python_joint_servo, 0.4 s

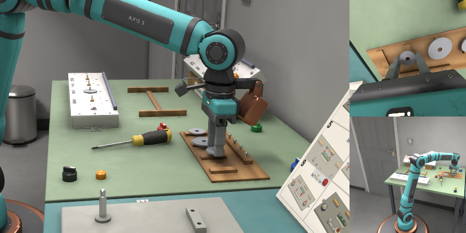R joints 15 14 91 0 75 -34, 764 -192 35, 0 0 -100, -33 95 0, 41. Base. Camera 774 -1249 448, -10 95 -31, 99 11 4
arm.servo_j([0.266, 0.236, 1.589, -0.002, 1.312, -0.598])
arm.gripper.move(0.041)
base.move(0.000, 0.000, 0.000)

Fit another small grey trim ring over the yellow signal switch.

arm.servo_j([0.186, 0.093, 1.730, -0.002, 1.316, -0.540])
arm.gripper.move(0.031)
